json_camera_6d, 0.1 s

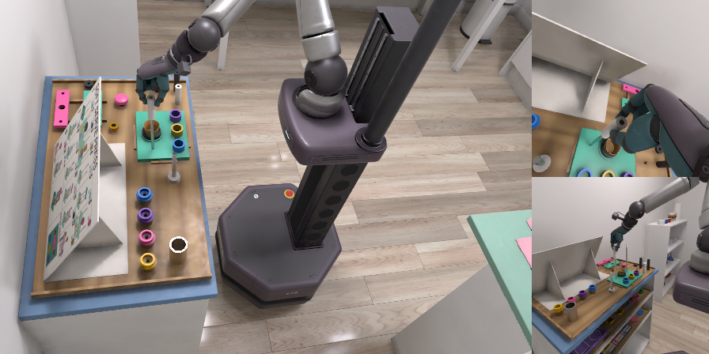R -300 -200 1202, -21 70 68, -98 -17 -12, 5, tips 15 33 124, 15 61 125, 7 45 63, -10 43 56, -22 42 51. Base. Camera 1116, 17 -58 -79
{"arm": {"position": [-0.300, -0.200, 1.202], "rotation": [-0.034, 0.690, -0.723, -0.978, -0.172, -0.118], "gripper": 0.005, "thumb": [0.015, 0.033, 0.124], "index": [0.015, 0.061, 0.125], "middle": [0.007, 0.045, 0.063], "ring": [-0.010, 0.043, 0.056], "little": [-0.022, 0.042, 0.051]}, "base": [0.000, 0.000, 0.000]}

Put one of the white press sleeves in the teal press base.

{"arm": {"position": [-0.304, -0.184, 1.225], "rotation": [-0.003, 0.563, -0.827, -0.978, -0.175, -0.116], "gripper": 0.000, "thumb": [0.016, 0.044, 0.120], "index": [0.017, 0.050, 0.121], "middle": [0.007, 0.045, 0.063], "ring": [-0.010, 0.044, 0.055], "little": [-0.021, 0.041, 0.051]}, "base": [0.000, 0.000, 0.000]}
